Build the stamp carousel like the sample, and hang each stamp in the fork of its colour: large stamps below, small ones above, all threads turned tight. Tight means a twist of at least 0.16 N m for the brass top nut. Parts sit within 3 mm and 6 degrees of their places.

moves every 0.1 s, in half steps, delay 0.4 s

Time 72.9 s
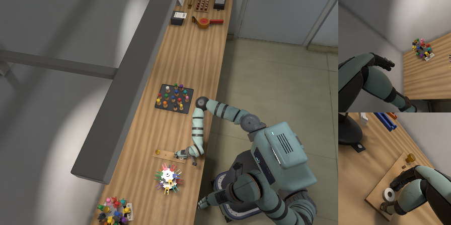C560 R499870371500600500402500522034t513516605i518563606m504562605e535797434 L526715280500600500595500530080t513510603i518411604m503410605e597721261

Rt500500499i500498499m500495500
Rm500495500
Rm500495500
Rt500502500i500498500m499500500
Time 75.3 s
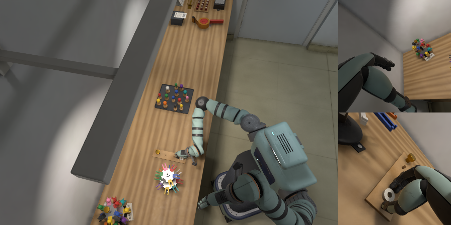C560 R499870371500600500402500522032t512516604i518562605m503560605e535797434 L526715280500600500595500530080t513510603i518411604m503410605e597721261

R502500499
Rt501501500
hold
Ri500499500
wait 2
Rt501505500i500495500m500496500
hold
Ri500495500m500496500
Rt500504500i500495500m500496500
Ri500495500m500496500
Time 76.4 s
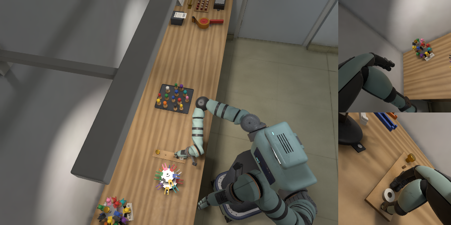C560 R499870371500600500402500522034t512516604i518562605m503562605e535797434 L526715280500600500595500530080t513510603i518411604m503410605e597721261

Rt500504500i500495500m500496500
Rt500504500i500494500m500496500
Rt500499500i500499499m500496500
Ri500499499m500496500
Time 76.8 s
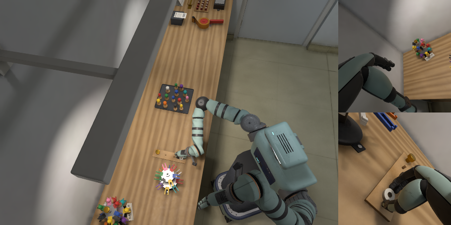C560 R498870371499600500402499522024t513521604i518557605m503557605e535797434 L526715280500600500595500530080t513510603i518411604m503410605e597721261

Rt500502500i500496499m501500500
Rt500506499i500494499
Rt501510498i500491498m500499499
Rt501512497i500491498m500497499
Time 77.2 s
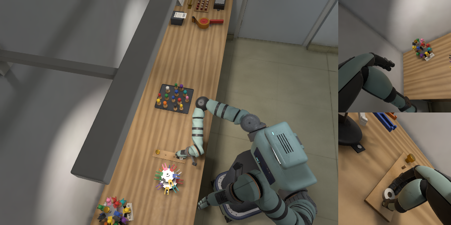C560 R498870371499600500402499522020t513522604i518556606m503553605e535797434 L526715280500600500595500530080t513510603i518411604m503410605e597721261

hold
R502488499
R502466499i499492498
R501438496
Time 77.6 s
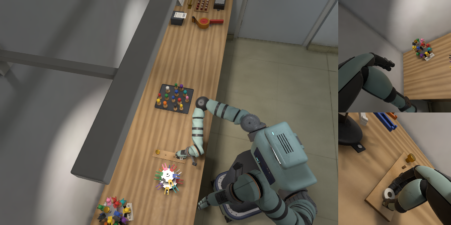C560 R498870371500600500402500522018t513523604i518554605m503553605e535797434 L526715280500600500595500530080t513510603i518411604m503410605e597721261

R499416492e498452501
R497404484e496448495
R490402478498502501500e494450489
R486406471
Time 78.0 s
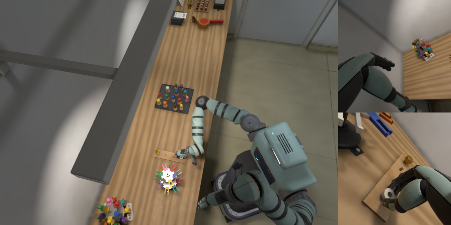C560 R498863371499600500402499522018t512523604i518554606m504552605e535793435 L526715280500600500595500530080t513510603i518411604m503410605e597721261

R484408465
R483410462
R481414456498500501500
R479416450
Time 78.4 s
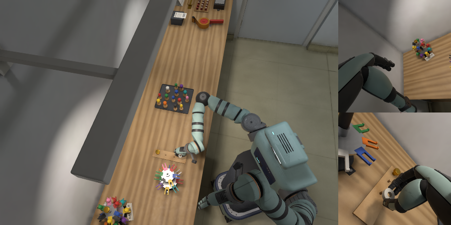C560 R496843367499600499403499523018t512523604i518554606m504552605e534782433 L527715280500600500595500530080t513510603i518411604m503410605e597721261

R476420447t503511497
R472426442498500501500
R468434437
R467446433498500501500
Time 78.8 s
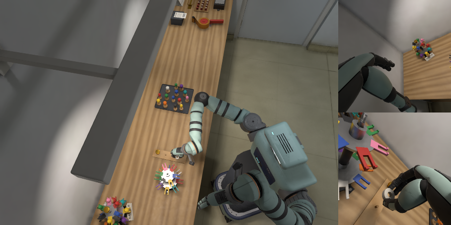C560 R492826358499600498403500523018t512523604i518554606m504552605e532776428 L526715280500600500595500530080t513510603i518411604m503410605e597721261

R465460429
R469478434
R476494447
R485502467
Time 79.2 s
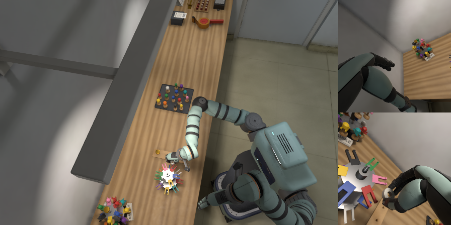C560 R484810343500600497403501523018t514523604i518555606m504552605e527768412 L526715280500600500595500530080t513510603i518411604m503410605e597721261

hold
R502498499
hold
R503498501t500510497i499491497
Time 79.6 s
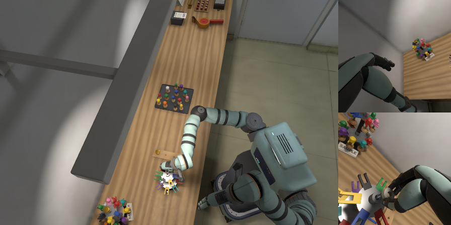C560 R478808332500600497403501523018t514523604i518555606m504552605e525768401 L526715280500600500595500530080t513510603i518411604m503410605e597721261

hold
hold
R503498501
R503498501
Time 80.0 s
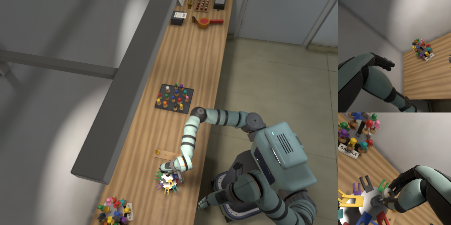C560 R478808331499600497403500523018t514523604i518555606m504552605e525769399 L526715280500600500595500530080t513510603i518411604m503410605e597721261

hold
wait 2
R503500501501500502500
R504504501505500503500
R506506500508500504500
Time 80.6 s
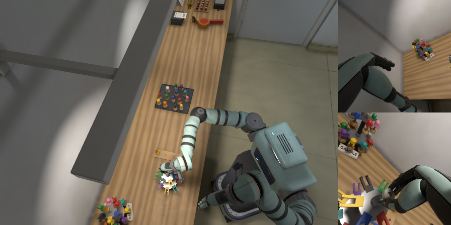C560 R478808331499600497403500523018t513523604i517554606m504552605e525769399 L526715280500600500595500530080t513510603i518411604m503410605e597721261

R504508499
R504508499
R504508501
R503508501
R503508501t502511498i500492498m500497499
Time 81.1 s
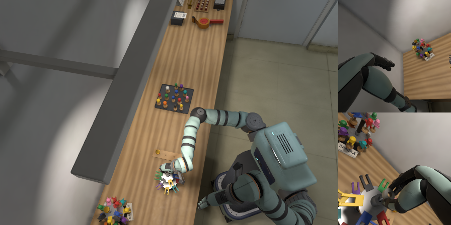C560 R478810331497600500403498523018t513523604i517554606m504552605e525769398 L526715280500600500595500530080t513510603i518411604m503410605e597721261

R503508501
R502508499
R502508499
R503508501
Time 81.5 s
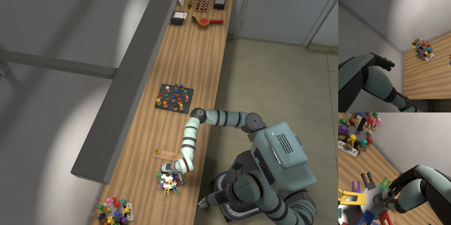C560 R478813331497600501403497523018t513523604i518554606m504552605e524771398 L526715280500600500595500530080t513510603i518411604m503410605e597721261

R503508501
R503504501
hold
hold
